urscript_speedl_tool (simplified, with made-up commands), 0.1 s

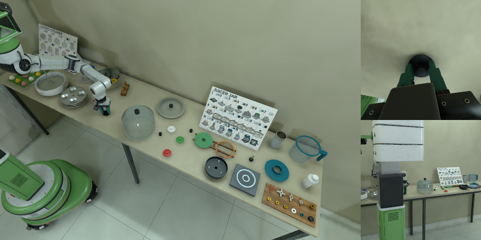R -486 1134 944, 0 100 0, 100 0 4, 32. Base. Camera 1977, 3 79 62, 100 -4 0

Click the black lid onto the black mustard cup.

speedl(in_tool([0.000, 0.000, 0.000, 0.00, 0.00, 0.00]), a=5)
rq_move(235)
set_base([0.000, 0.000, 0.00])
